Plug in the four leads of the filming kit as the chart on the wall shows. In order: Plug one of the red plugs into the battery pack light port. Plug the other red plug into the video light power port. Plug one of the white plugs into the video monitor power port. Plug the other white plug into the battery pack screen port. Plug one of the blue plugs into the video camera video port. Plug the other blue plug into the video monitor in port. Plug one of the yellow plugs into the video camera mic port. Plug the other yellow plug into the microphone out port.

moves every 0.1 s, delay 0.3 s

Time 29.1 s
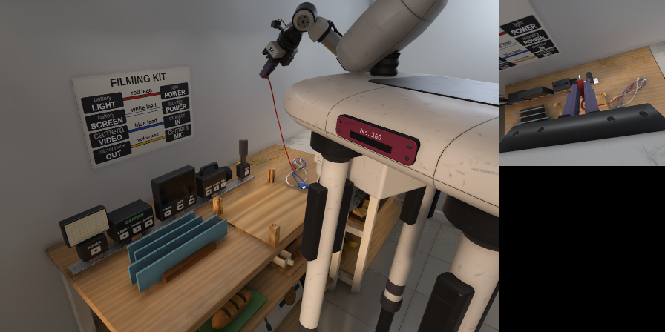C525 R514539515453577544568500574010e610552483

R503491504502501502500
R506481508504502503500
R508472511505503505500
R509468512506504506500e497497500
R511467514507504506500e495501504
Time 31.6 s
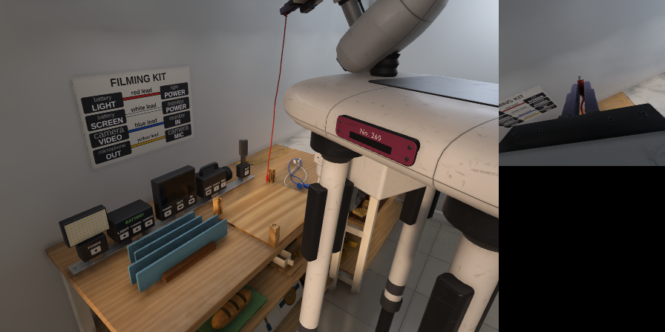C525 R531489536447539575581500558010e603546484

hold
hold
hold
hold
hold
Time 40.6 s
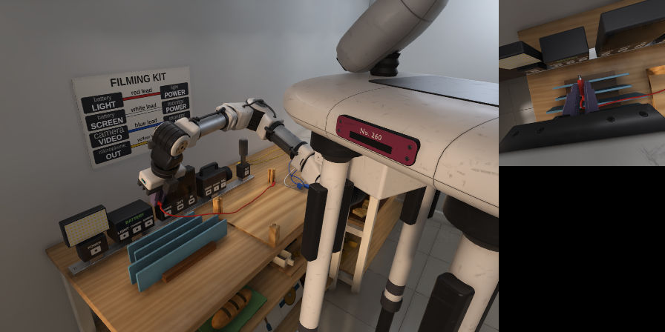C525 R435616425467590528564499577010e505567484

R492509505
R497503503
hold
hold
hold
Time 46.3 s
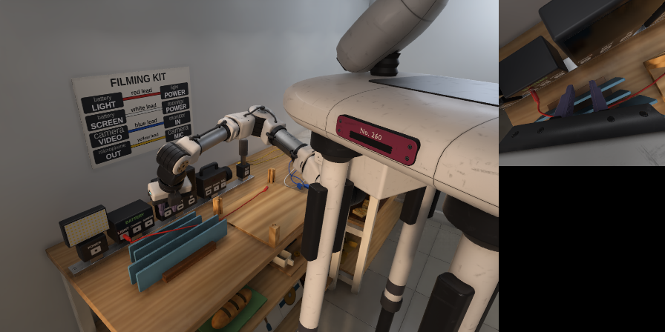C525 R442631443477590536584500554028e510573490

R543501539500515500500e547499520
R543501539500515499500e548499517
R543500539500515499500e549499514
R543500539500515499500e551500511
R543500538500515499500e551501508
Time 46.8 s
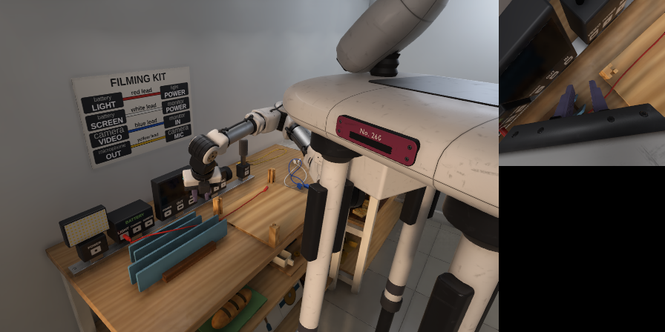C525 R464631463487591540595501530028e533572503

R543500538500515500500e553502505
R543500538500514500500e555503502
R543500538500514499500e553503498
R542500537500515499500e551503495
R542500537501515500500e550503492
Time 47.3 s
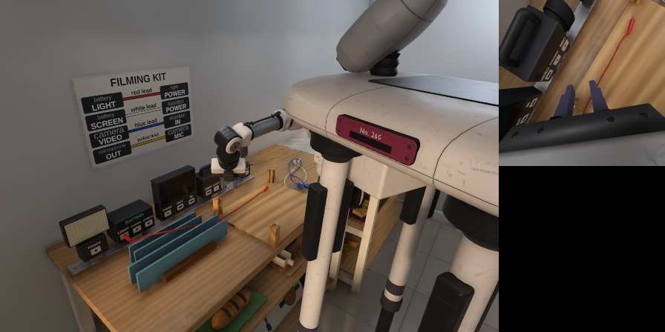C525 R487631483498591542600501504028e560572508

R543500537501515500500e549503489
R542501537500515500500e546504487
R539505535500514499500
R529517526500512499500
R517528517500509500500
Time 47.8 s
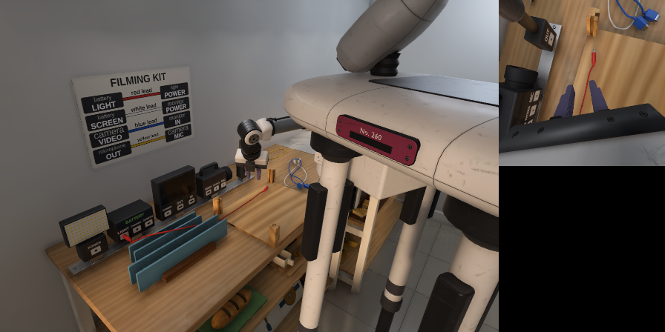C525 R509631502509591541597500478028e587574505

R508528511500505500500
R504521508
R501510504
R500504501
hold
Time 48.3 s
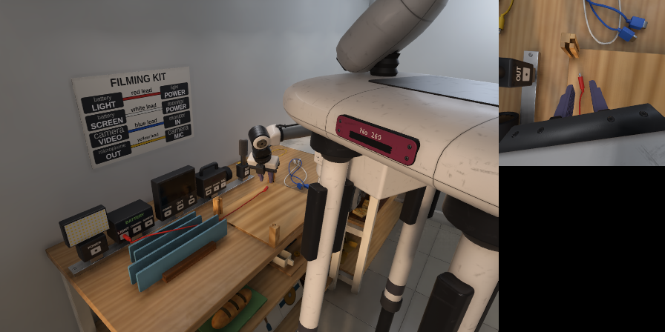C525 R520642513516591539593500462028e600580502

hold
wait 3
R499508502500502500500e498499501
R498515504
R499517504
R499515501
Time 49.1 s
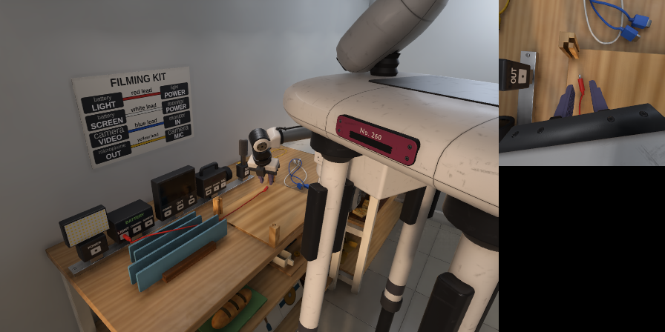C525 R520644514516591539593500462028e600582503

R500513500
R500511499
R500507500
hold
hold
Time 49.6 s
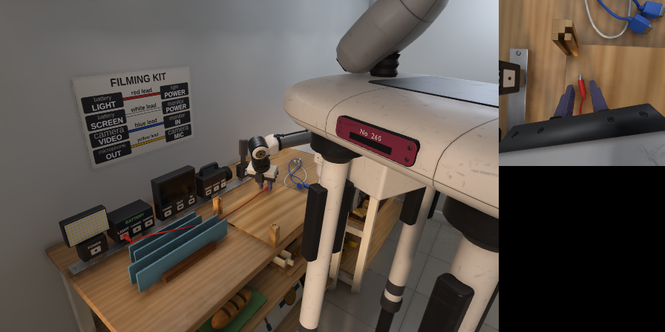C525 R520652515517591538592500461028e598585504

R500504500500501500472
hold
hold
hold
hold
hold
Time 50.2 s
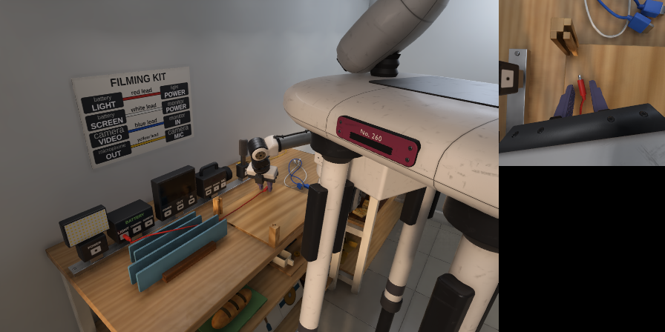C525 R520652515517590539592500460028e598585504

hold
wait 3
R500492500
R499480499499499500500
R498464497500497500500e504479495
R497454494500494500500
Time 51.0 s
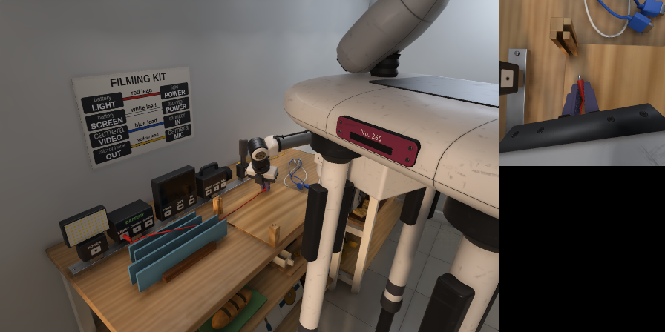C525 R520652514517590539592500460010e598585504

R494449491500491500500
R492451487500489500500
R488458480500489500500e494478496
R484468473500489500500
R479480464500488499500
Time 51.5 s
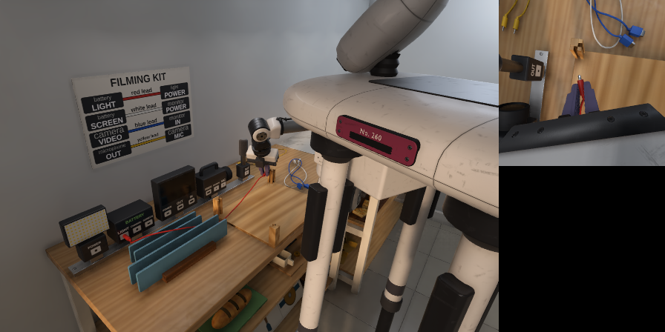C525 R518631512513591540595500469010e600577501

R476490458500488499500
R473497454500488500500
R472500452499488500500
R472501450499488500500e453486505
R472500450500489500500
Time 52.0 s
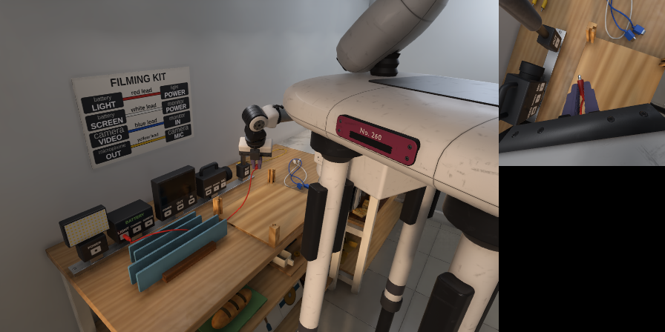C525 R508618494505590542599500490010e591568502

R472500450500489501500
R471500451499488500500
R471500451499488500500
R471500451499488500500
R469500453500488501500e441499487
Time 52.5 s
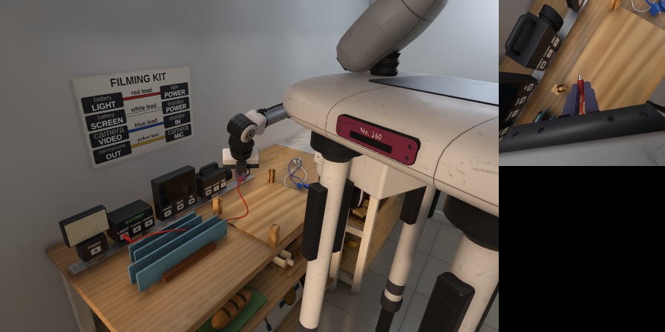C525 R493618469495590542599500511010e566561504

R466500456500488501500e439509486
R462500460499488500500
R458500463499488500500
R455500466500488500500
R452500468500488501500
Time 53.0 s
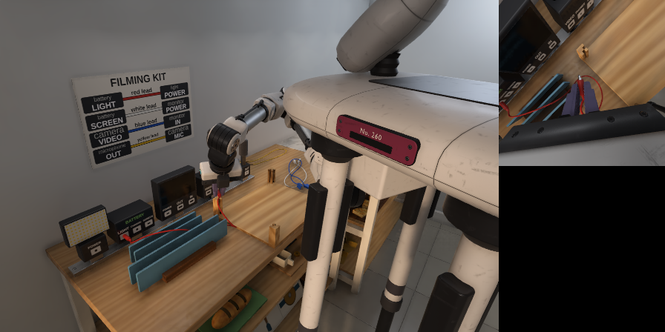C525 R477618444487591540595500532010e535559498

R450500470500488501500
R450499472499488501500e466503474
R450499472499488501500e469503473
R449499472500488501500e469506472
R449500472500488501500e470509471
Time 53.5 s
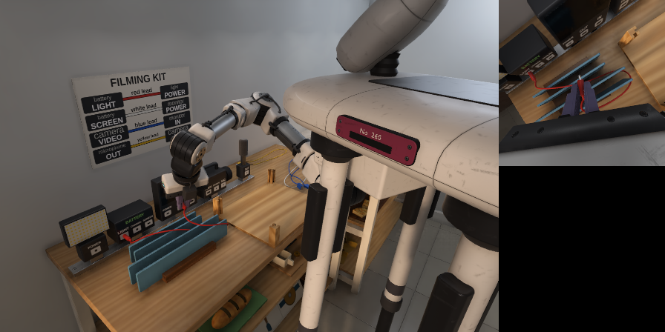C525 R453619427479591537586499551010e511561486

R449501472500488501500e472509471
R451503473499488501500e475510472
R455507476500488501500e478511474
R465518485500490501500e484515484
R476526495500492501500e490517495
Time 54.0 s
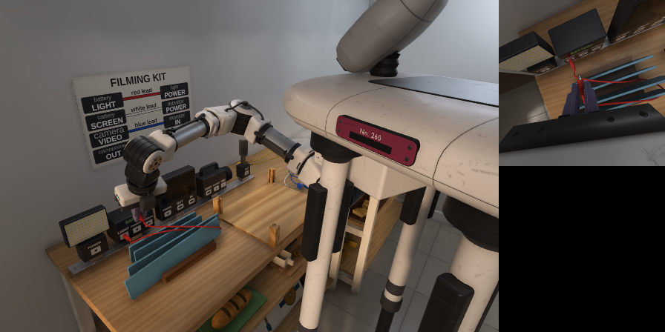C525 R427619412472591531574499568010e495564470

R483523504e496514502
R486513508499498501500
R492505507
hold
hold
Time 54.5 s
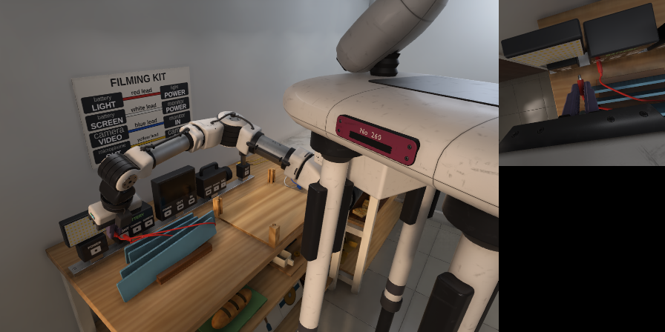C525 R412628408467591527564500577010e487571463

hold
hold
hold
hold
hold
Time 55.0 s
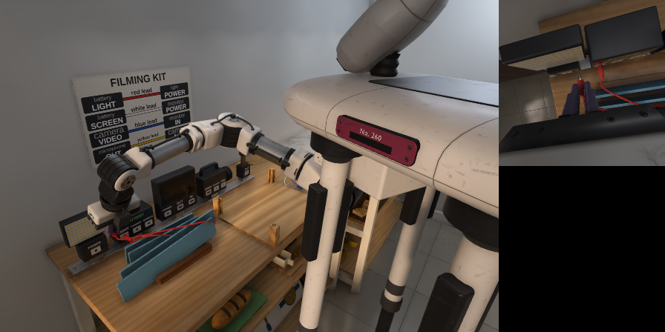C525 R411629409467591527563500577010e487573464

hold
hold
hold
hold
hold
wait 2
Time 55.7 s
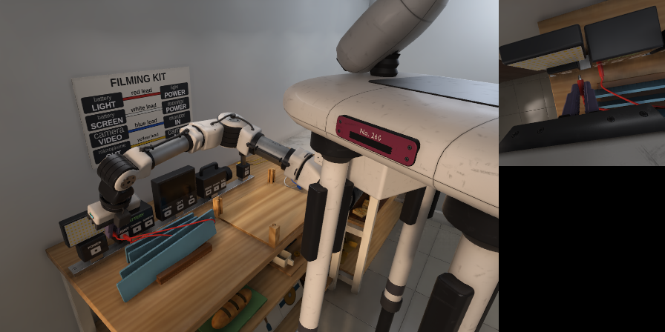C525 R411629409467591527563500577010e487573464

hold
hold
hold
hold
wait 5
R496506497
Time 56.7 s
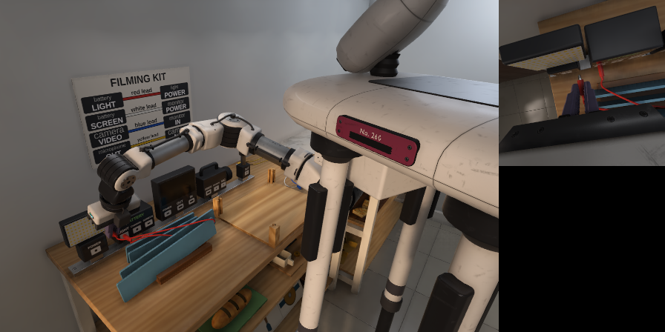C525 R411629409467591527563500577010e487573464

R492513494
R489520491
R488523489
R488523489500500500500e490512486
R488521491e492510488
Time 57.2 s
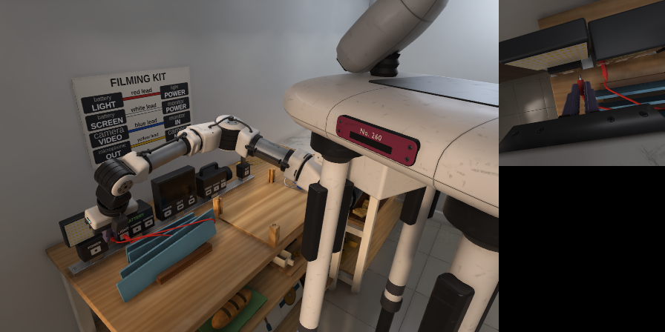C525 R409632408467591527563500577010e486574462

R490515496499500500500e494508492
R493509499
R495505502
R496502503
R495500504
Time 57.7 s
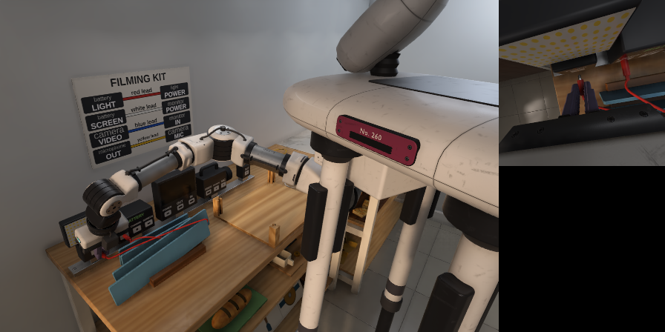C525 R404642404468591526563500577010e481580456

R495500504
R495500504
R494500504
R493500505
R492500506
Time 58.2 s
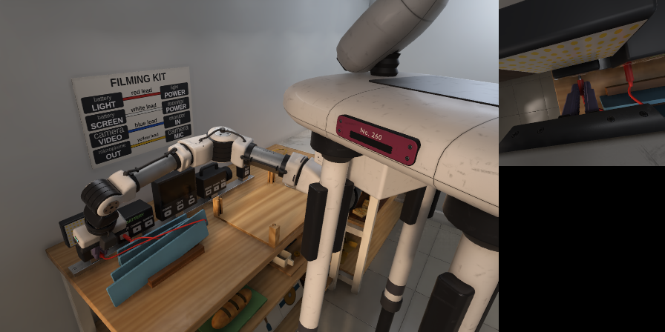C525 R402643405468591526563500577010e481581456

R491500507
R490500507
hold
R493500505
hold
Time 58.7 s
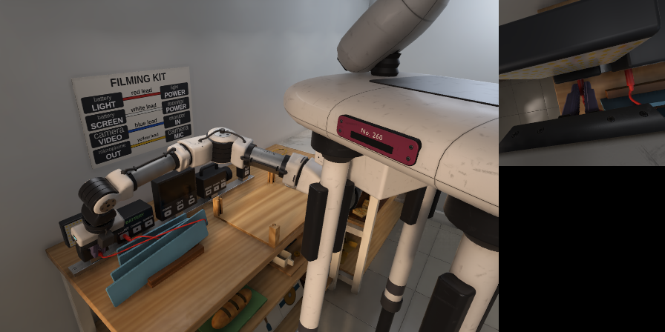C525 R400643407469592525563500577010e481582456

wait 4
R495500504
R497500502
R499500501
R500500500
R500500499
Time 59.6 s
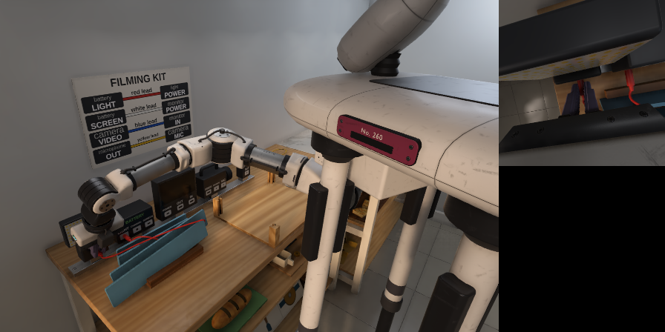C525 R400643407469592525563500577010e481582456

hold
hold
hold
hold
hold
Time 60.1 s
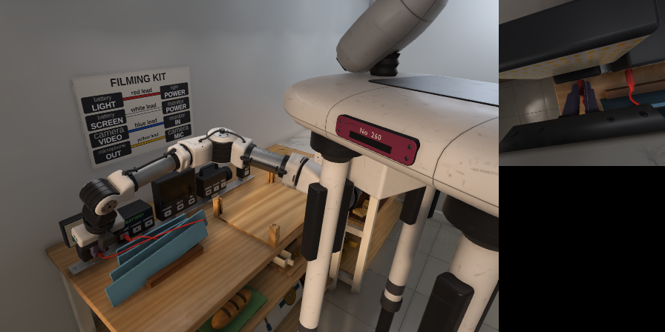C525 R400643407468591526563500577010e481582456

hold
R503500497
R506500495
R508500493
R509499492e500495498
R508499493
R505497496
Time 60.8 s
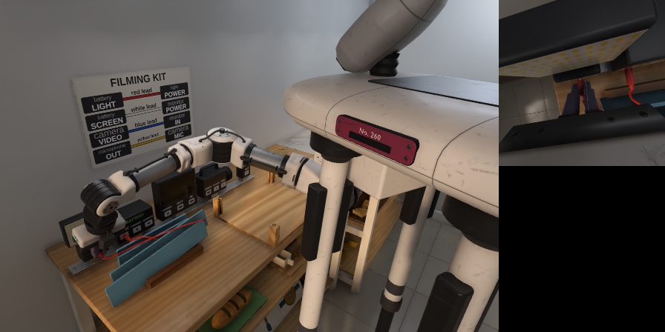C525 R401643406467591527563501577010e481582457

R504491498
R503484499
R503481499
R503481499
R505481501
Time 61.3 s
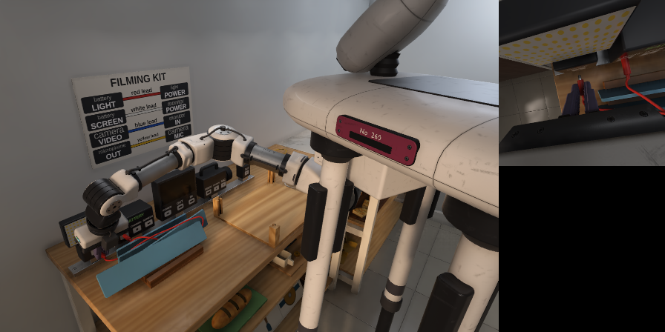C525 R404640403467591526563500577010e482580456

R508482503e505487504
R514483506
R520484508501500499500
R523485510
R523485511
